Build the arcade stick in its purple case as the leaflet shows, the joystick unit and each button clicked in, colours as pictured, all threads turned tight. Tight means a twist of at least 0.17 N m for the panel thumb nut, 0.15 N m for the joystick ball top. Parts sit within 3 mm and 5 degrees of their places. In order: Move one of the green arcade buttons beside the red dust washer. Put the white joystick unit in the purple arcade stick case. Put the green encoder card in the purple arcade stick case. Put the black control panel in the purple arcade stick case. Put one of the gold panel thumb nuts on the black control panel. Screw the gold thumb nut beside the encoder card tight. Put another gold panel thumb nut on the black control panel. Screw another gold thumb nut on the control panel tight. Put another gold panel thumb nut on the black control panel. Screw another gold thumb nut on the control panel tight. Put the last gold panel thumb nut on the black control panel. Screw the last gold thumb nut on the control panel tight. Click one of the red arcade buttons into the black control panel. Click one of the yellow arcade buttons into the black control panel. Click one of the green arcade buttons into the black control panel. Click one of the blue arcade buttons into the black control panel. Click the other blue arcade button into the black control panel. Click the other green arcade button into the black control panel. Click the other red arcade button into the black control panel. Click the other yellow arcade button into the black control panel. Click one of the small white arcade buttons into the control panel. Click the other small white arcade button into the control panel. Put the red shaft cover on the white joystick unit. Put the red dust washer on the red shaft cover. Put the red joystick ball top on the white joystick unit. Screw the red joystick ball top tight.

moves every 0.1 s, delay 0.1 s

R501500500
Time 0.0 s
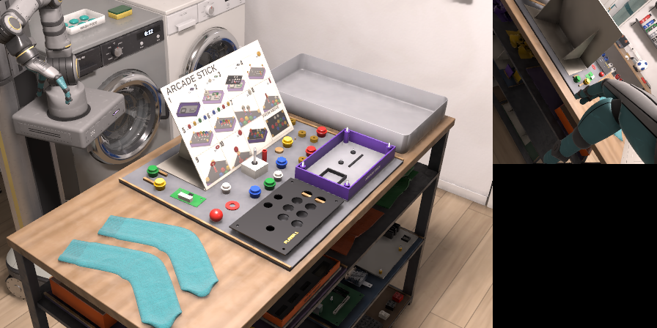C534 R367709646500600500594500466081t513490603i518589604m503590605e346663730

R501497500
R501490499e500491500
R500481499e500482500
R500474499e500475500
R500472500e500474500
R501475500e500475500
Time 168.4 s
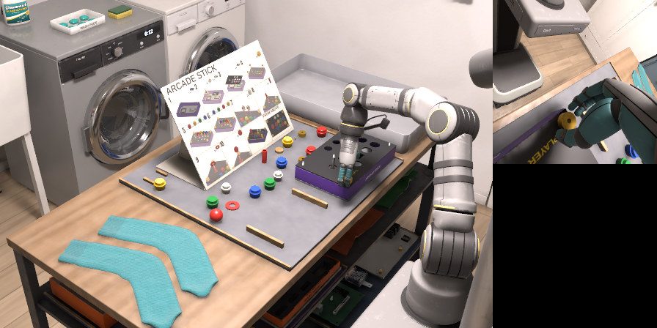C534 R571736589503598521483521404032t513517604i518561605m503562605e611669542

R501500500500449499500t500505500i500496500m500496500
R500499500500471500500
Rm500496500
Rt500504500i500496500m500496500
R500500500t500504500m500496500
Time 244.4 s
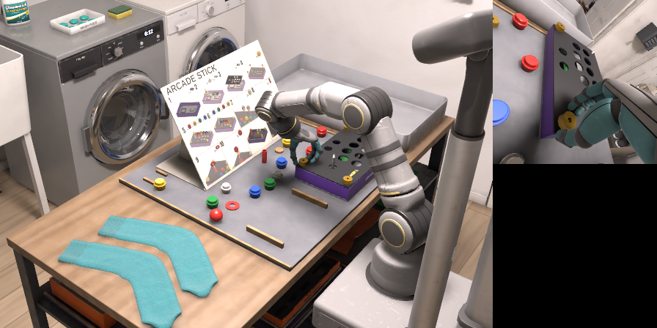C534 R543736611500600501596500529033t512516605i518562605m504562605e568662546

R502480535500473500500
R503485552500462500500t500499500
R504493560500457500500
R504499564500454500500
R503503565501453500500
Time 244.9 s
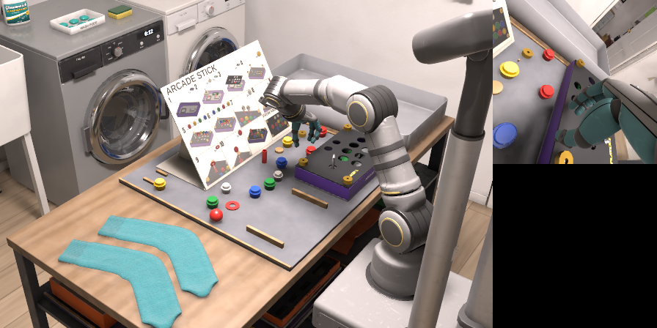C534 R544729632500600499568501573036t513515605i518563605m504564605e572662549

R503506565501453500500
R503509565501453501500
R503514564500453501500
R503518561501454501500e529538546
R503519551501461501500
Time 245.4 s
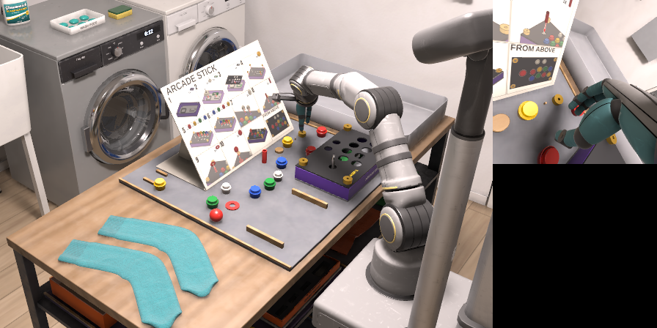C534 R545733657501600499510501599036t513515605i518563605m504564605e580672564

R503517538501470501500
R502511522501482501500
hold
hold
hold
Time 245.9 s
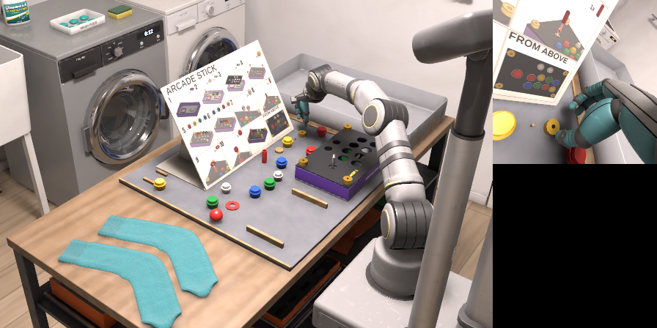C534 R546738670500600500475500597036t513515605i518563605m504564605e585683573

hold
hold
R500504500
R500509500
R500517500
R500520500
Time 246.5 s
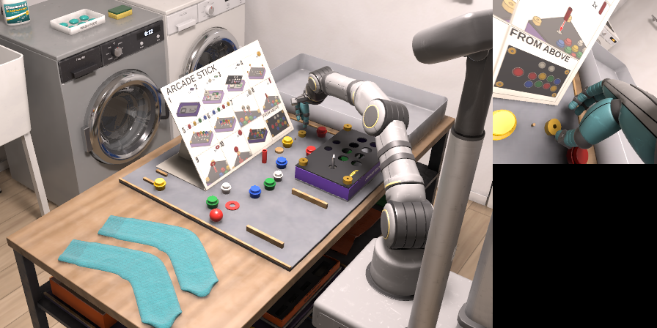C534 R546741670500600500476500597036t513515605i518563605m504564605e585683574

R500520500
R500516500
R500513500
R500511499
R500507499
